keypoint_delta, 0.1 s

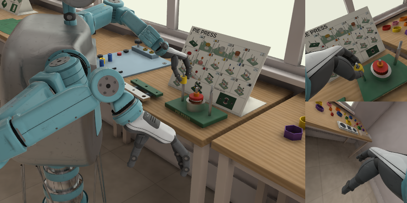R 16 488 668, 0 100 0, 99 0 -15, 96, tips 15 -12 123, 21 106 124, 4 106 125. L 134 579 1403, 26 92 -29, -79 4 -61, 20, tips 15 -28 124, 24 -63 125, 6 -63 125. Base. Camera 710, 1 44 90, 100 -1 0

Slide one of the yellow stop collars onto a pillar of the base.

R500500500 L500529500512500509488501491t499488497i500504499m500509496 B500500500
